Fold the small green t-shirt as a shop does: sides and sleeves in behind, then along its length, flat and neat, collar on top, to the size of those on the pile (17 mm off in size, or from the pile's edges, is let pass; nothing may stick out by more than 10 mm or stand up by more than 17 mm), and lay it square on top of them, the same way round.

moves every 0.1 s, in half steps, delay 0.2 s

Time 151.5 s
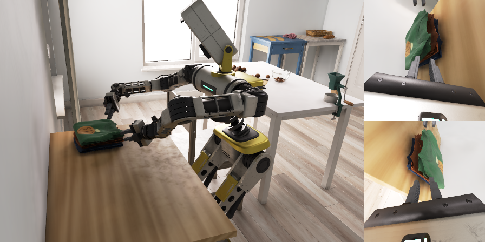C524 R409662618494537407480409464025e484632674 L439662564418538544541591498025e505597487

R504498482500500504500 L486498512
R504498482 L486498512498500502500
R504496482500498502500 L486496512496502502500
R502498484500498502500 L486496512
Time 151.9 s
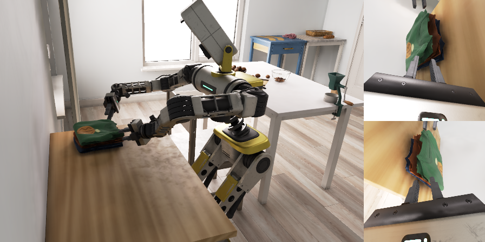C524 R410661615493537407482408464028e485632674 L436661567418537543540592497029e503597490

R502498482 L486498510
R502500480500500502503 L486500512
R502500480 L484500512
R502500482 L484500512
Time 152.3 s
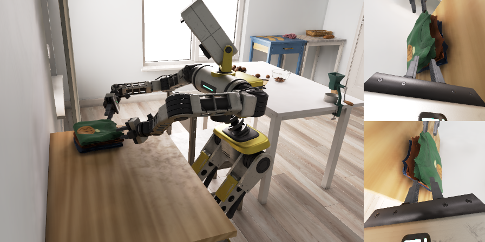C524 R411661610494537407484408464031e485633674 L433661569418537543539592495029e502596493

R500500482 L486500510
R500500482 L488500510
R500500484 L488500510
R502500486 L488500510
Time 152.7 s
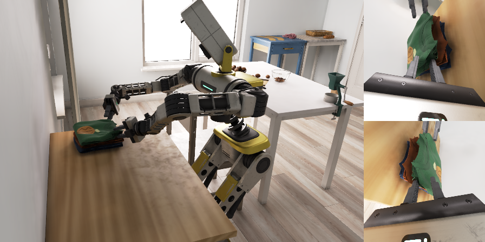C524 R411661606494537407484408464031e484634673 L430661571418537543539592495029e501597496

R502500486 L488500508
R500502488 L490500508
R500500490 L492502506
R500500492 L494502506
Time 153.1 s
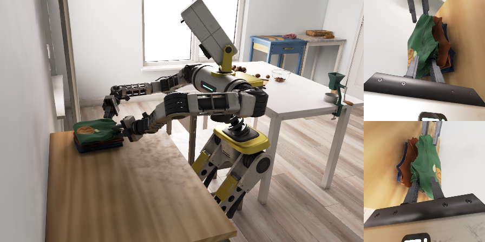C524 R411661603494537407484408464031e484634673 L427661573418537543539592495029e500597499

R500500494
R500500498 L498500500
hold
hold
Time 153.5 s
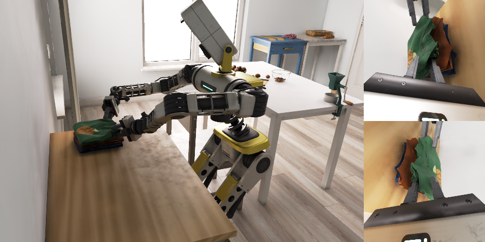C524 R411661602494537407484408464031e484635673 L426661574418537543539592495029e500598500

L500500500
R500498500 L500498500
R500494500 L500492500
R500488500 L500488500
R500486500 L500486500
R500488500 L500488500
R500498502 L500498500
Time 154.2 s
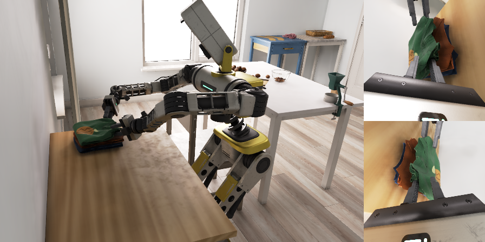C524 R411659602494537407484408464031e484634673 L426659574418537543539592495029e500596500

R502506502500500498492 L502506500500500500494
R502508502 L504508500
R502508504500500500493 L504508500500500500492
R502508504 L504508498
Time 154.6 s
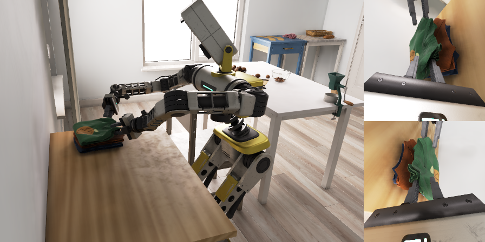C524 R411659603494537407483408464023e484634673 L426659574418537543539592495023e500596499

R500508502500500500492 L502506498500500500494
R500506502 L502506500
R502504502500500500503 L502506500
hold
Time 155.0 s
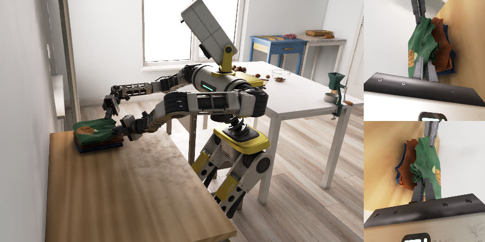C524 R412661603494537407483408464007e485634673 L427660574418537543539592495008e500597499

hold
R500500500500500500495 L500500500500500500495
R500500500500500500495
hold
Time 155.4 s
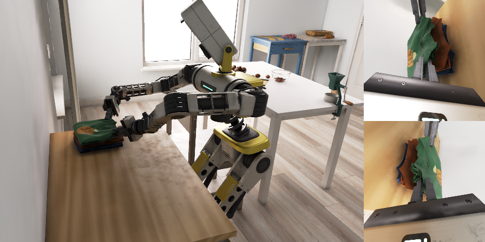C524 R412661603494537407483408464007e485634673 L427661574418537543539592495006e500597499

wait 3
R496488498502502496500 L496488498504498496500
R492478496502502490500 L492478496508498492500
R490472494502502486500 L492472496510498492500
R488470494502504484500 L490470494512496490500
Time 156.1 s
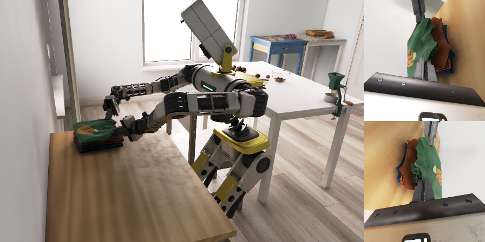C524 R411659603494538408481409463004e483633673 L427659574418538543541591497006e500595499

R486466494502504484500 L488466494512496488500
R486464492502504482500 L486464492514496488500
R484464492504504480500 L484462492514496488500
R482462492504504480500 L482460492516496486500
